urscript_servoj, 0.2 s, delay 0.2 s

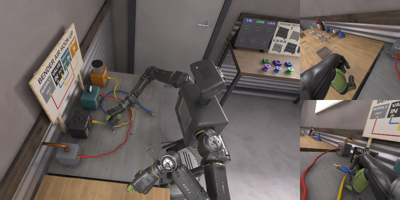R joints 47 53 -65 115 -164 22 -106, 518 -77 904, 34 60 -73, 80 23 56, 6, tips 18 32 106, 18 62 107, 6 43 74, -10 40 66, -21 39 60. L joints 95 80 -70 136 67 -91 105, 418 305 1052, 31 -31 -90, -71 -70 0, 12, tips 17 -27 107, 17 -66 108, 6 -44 74, -10 -40 66, -22 -39 60. Torso joints 361. Base. Camera 459 551 1911, -17 -62 -76, -98 15 9
servoj([0.8265, 0.9274, -1.1289, 2.0056, -2.8604, 0.3879, -1.8491]) # right
rq_move(239) # right
set_thumb([0.018, 0.032, 0.106]) # right
set_index([0.018, 0.062, 0.107]) # right
set_middle([0.006, 0.043, 0.074]) # right
set_ring([-0.010, 0.040, 0.066]) # right
set_little([-0.021, 0.039, 0.060]) # right
servoj([1.6519, 1.3981, -1.2150, 2.3695, 1.1714, -1.5828, 1.8358]) # left
rq_move(222) # left
set_thumb([0.017, -0.027, 0.107]) # left
set_index([0.017, -0.066, 0.108]) # left
set_middle([0.006, -0.044, 0.074]) # left
set_ring([-0.010, -0.040, 0.066]) # left
set_little([-0.022, -0.039, 0.060]) # left
set_torso([0.361])
set_base([0.000, 0.000, 0.0000])

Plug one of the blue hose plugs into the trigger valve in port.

servoj([0.8750, 0.9260, -1.1558, 2.0125, -2.7852, 0.4311, -1.8733]) # right
rq_move(212) # right
set_thumb([0.017, 0.023, 0.108]) # right
set_index([0.017, 0.069, 0.107]) # right
set_middle([0.006, 0.043, 0.075]) # right
rq_move(221) # left
set_index([0.017, -0.066, 0.107]) # left
set_ring([-0.010, -0.040, 0.065]) # left
set_little([-0.021, -0.039, 0.059]) # left
set_base([0.000, 0.000, -0.0006])
